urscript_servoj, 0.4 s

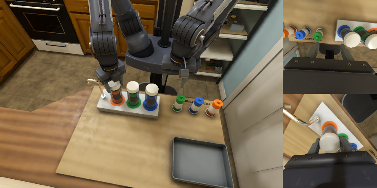R joints -14 23 -8 105 -20 55 -31, 437 -197 156, 0 0 -100, -75 66 0, 56. L joints -36 27 -9 97 -15 66 36, 422 53 217, 0 0 -100, 1 -100 0, 64. Torso joints 523. Base. Camera 814 -12 660, -58 -9 -81, -17 98 1
servoj([-0.2358, 0.4032, -0.1378, 1.8402, -0.3552, 0.9656, -0.5344]) # right
rq_move(125) # right
servoj([-0.6316, 0.4754, -0.1542, 1.7000, -0.2619, 1.1459, 0.6300]) # left
rq_move(106) # left
set_torso([0.523])
set_base([0.000, 0.000, 0.0000])

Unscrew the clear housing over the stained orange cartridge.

servoj([-0.0937, 0.3962, 0.0406, 1.8415, -0.4308, 0.9971, -1.3590]) # right
rq_move(148) # right
servoj([-0.6314, 0.4762, -0.1543, 1.6999, -0.2620, 1.1455, 0.6300]) # left
set_base([0.000, 0.000, -0.0002])
